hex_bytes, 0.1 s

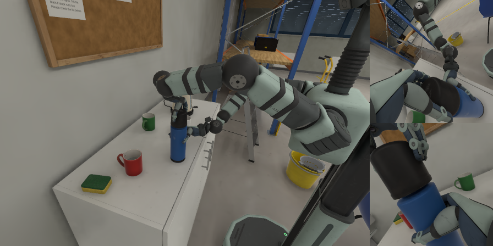R -13 460 679, -64 25 -72, -75 0 67, 69, tips 12 -3 105, 18 81 106, 3 76 106, -10 78 103. L -4 344 683, 1 100 2, -54 2 -84, 71, tips 13 6 104, 18 -77 105, 4 -77 105, -11 -72 102. Camera 589, 3 49 87, 100 -5 0

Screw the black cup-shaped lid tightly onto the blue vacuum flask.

8008008008008008005568008008008008008008008008008008008007FB8037FE8038168384EC800800800800800800800800800800800800
